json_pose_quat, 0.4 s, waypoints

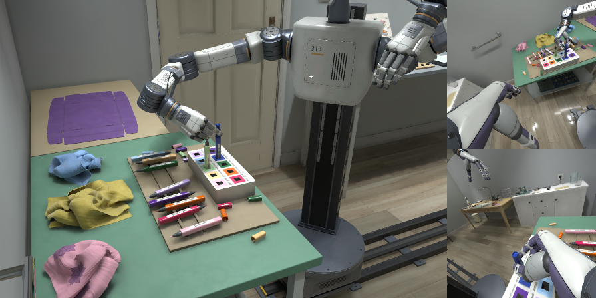R 497 -252 949, -63 46 -62, 57 82 3, 4, tips 16 32 125, 16 59 126, 6 44 67, -10 41 59, -21 41 54. L 412 212 1162, -19 -9 -98, -87 47 12, 96, tips 15 12 123, 21 -106 124, 4 -106 125, -13 -107 122, -28 -104 102. Base. Camera 1511 245 1456, -81 -38 -45, -42 91 0
{"right": {"position": [0.497, -0.252, 0.949], "rotation": [0.409, -0.263, -0.862, -0.143], "gripper": 0.004, "thumb": [0.016, 0.032, 0.125], "index": [0.016, 0.059, 0.126], "middle": [0.006, 0.044, 0.067], "ring": [-0.010, 0.041, 0.059], "little": [-0.021, 0.041, 0.054]}, "left": {"position": [0.412, 0.212, 1.162], "rotation": [0.105, 0.515, -0.851, -0.010], "gripper": 0.096, "thumb": [0.015, 0.012, 0.123], "index": [0.021, -0.106, 0.124], "middle": [0.004, -0.106, 0.125], "ring": [-0.013, -0.107, 0.122], "little": [-0.028, -0.104, 0.102]}, "base": [0.000, 0.000, 0.000]}

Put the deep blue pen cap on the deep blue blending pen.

{"right": {"position": [0.497, -0.252, 0.948], "gripper": 0.015, "thumb": [0.016, 0.026, 0.125], "index": [0.015, 0.067, 0.126], "middle": [0.006, 0.044, 0.069], "ring": [-0.010, 0.041, 0.062], "little": [-0.021, 0.040, 0.056]}}
